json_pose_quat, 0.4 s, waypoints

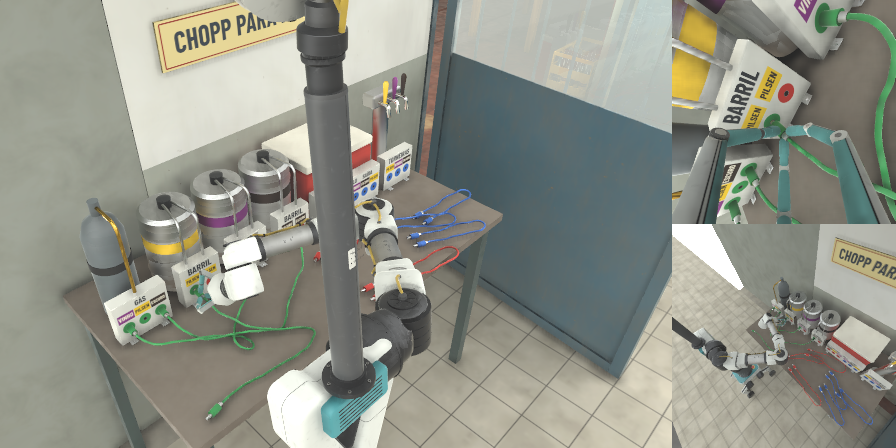R 673 -109 855, 75 1 -66, -66 6 -75, 10, tips 0 -13 196, 9 5 198, -10 6 198. Base. Camera -385 424 1973, 56 -56 -61, -70 -71 1
{"arm": {"position": [0.673, -0.109, 0.855], "rotation": [0.302, -0.625, 0.664, -0.277], "gripper": 0.010, "thumb": [0.000, -0.013, 0.196], "index": [0.009, 0.005, 0.198], "middle": [-0.010, 0.006, 0.198]}, "base": [0.000, 0.000, 0.000]}

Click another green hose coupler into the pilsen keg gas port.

{"arm": {"position": [0.690, -0.112, 0.860], "rotation": [0.347, -0.604, 0.642, -0.321], "gripper": 0.000, "thumb": [0.000, -0.009, 0.196], "index": [-0.008, -0.004, 0.191], "middle": [0.008, -0.004, 0.191]}}
